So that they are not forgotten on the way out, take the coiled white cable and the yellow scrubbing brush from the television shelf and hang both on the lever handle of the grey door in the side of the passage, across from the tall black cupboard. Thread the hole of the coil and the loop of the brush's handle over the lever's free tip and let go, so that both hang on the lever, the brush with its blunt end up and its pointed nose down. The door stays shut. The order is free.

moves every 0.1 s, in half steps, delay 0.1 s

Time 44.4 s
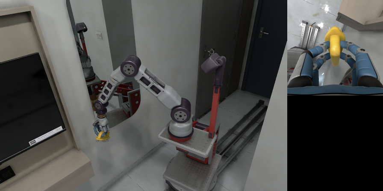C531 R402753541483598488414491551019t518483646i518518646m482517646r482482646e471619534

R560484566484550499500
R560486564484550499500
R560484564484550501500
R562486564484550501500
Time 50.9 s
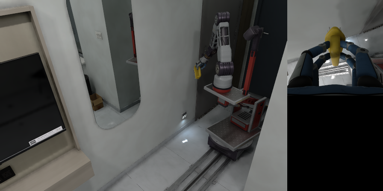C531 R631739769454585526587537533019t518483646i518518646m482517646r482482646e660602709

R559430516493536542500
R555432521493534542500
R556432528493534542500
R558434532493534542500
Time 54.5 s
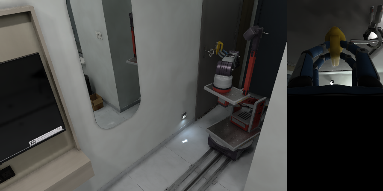C531 R717733860445454570427486434019t518483645i518518646m482517646r482482646e713706751

hold
hold
R502500502
hold
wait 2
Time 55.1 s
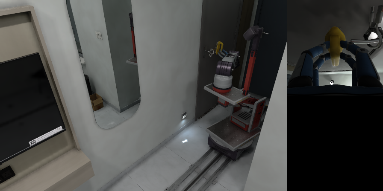C531 R717733860445454570426486434019t518483645i518518646m482517646r482482646e713707751

R484508507
R467516512
R455520513
R459518509
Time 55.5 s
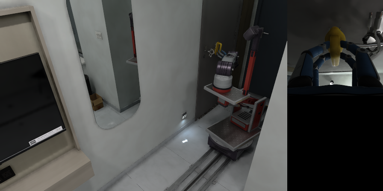C531 R712736862446454570426486434019t518483645i518518646m482517646r482483646e710708752

R462514504
R468506492
R471498484
R471494480
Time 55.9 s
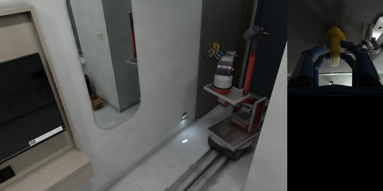C531 R705737861446454570426486434019t518483645i518518646m482517646r482483646e707704754

R473494476
R473494476
R473496476
R475498476
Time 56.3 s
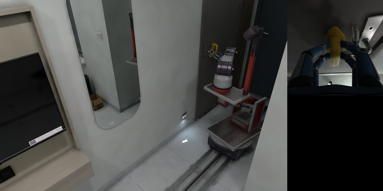C531 R699736856446454570426486434019t518483645i518518646m482517646r482483646e705696755

R477502477502500498500
R477510477504500496500
R478512475504500494500
R479512477504498496500
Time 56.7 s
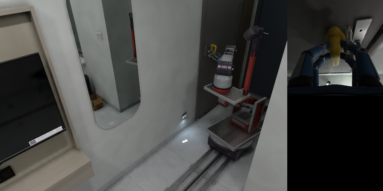C531 R695738851445454570426489434019t518483645i518518646m482517646r482482646e704692755

R483514481504498496500
R489520487
R494522494
R498522498
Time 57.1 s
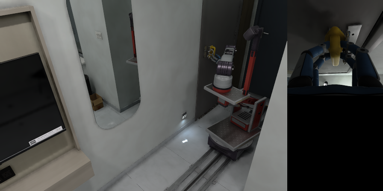C531 R692742848443454568426491433019t518483645i518518646m482517646r482482646e704694756

R500514500
hold
R500500500
hold
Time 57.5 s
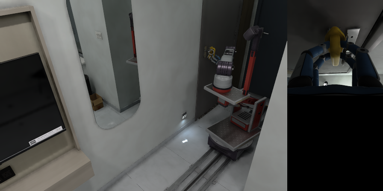C531 R692743848443454568426491433019t518483645i518518646m482517646r482482646e704696756

Rt500521490i500469485m500470485r500530485
Rt500507497i500489496m500489496r500511496
Rt500499500i500500501m500500501r500500501
Ri500501500m500501500r500499500
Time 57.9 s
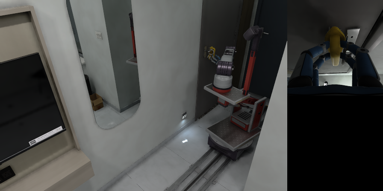C531 R692743848443454568426491433022t518481646i518519646m482519646r482481646e704696756

hold
Rt500500499i500500499m500500499r500500499
Rt500498499i500502499m500502499r500498499
Rt500492501i500507500m500507500r500493500
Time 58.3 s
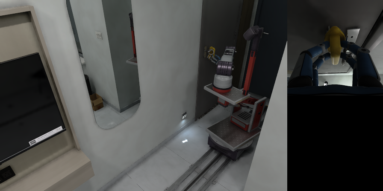C531 R692743848443454568426491433025t518480645i518521646m482521646r482479646e704696756

Rt500487501i500512500m500511500r500489500
Rt500491501i500509500m500509500
Ri500505500m500505500r500495500
hold
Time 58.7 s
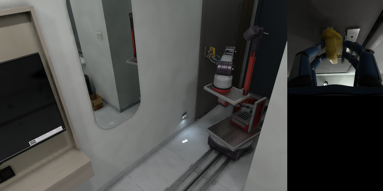C531 R692743848444454568426491433046t518469646i518531646m482530646r482469646e704696756

hold
hold
R502500498
R511504485
R524508473
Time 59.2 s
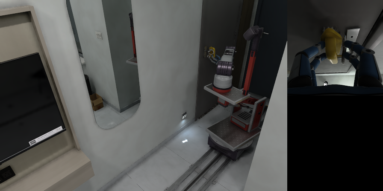C531 R693744847443454568426491433046t518469646i518531646m482531646r482469646e705696755

R530510466
R530510466
R528510464
R534508466
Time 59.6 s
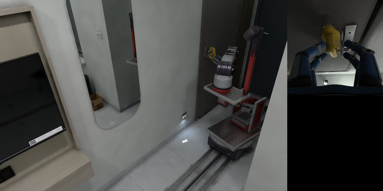C531 R699746840444454568426491433046t518469646i518531646m482531646r482469646e710695753

R550498467
R568488470
R584480473
R586478475
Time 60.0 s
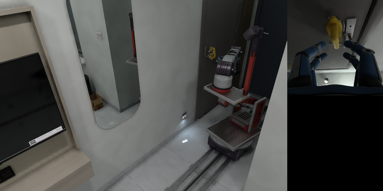C531 R712744834444454568426491433046t518469646i518531646m482531646r482469646e718695748

R559484484
hold
hold
hold
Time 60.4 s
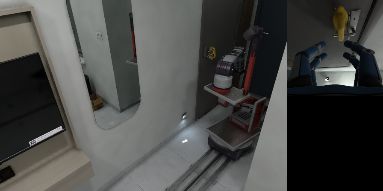C531 R719742832443454568426491433046t518469646i518531646m482531646r482469646e722694745

R500500500
hold
hold
hold
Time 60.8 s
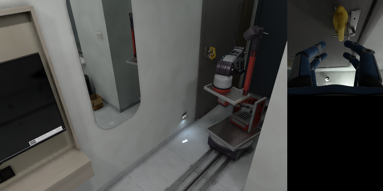C531 R719742832443454568426491433046t518469646i518531646m482531646r482469646e722694745

hold
hold
hold
hold
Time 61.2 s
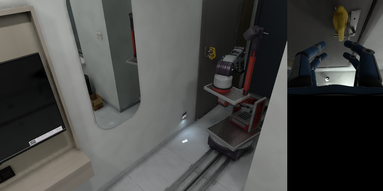C531 R719742832443454568426491433046t518469646i518531646m482531646r482469646e722694745

done
